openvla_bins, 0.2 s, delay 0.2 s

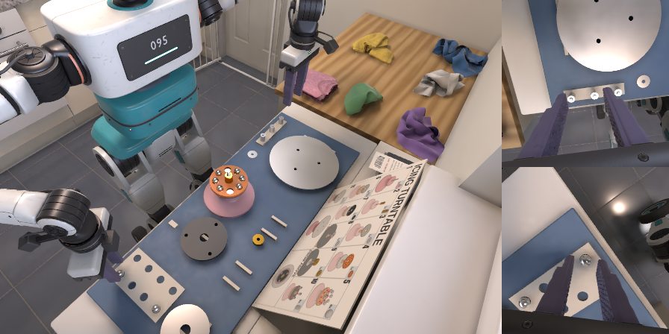R -312 234 681, -4 62 78, -14 -78 61, 32. L 126 -213 891, -4 62 78, -60 61 -51, 50. Base. Camera 746, 4 -62 -78

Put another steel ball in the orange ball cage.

128 130 131 128 128 128 64 128 128 128 128 128 128 100 128 128 128
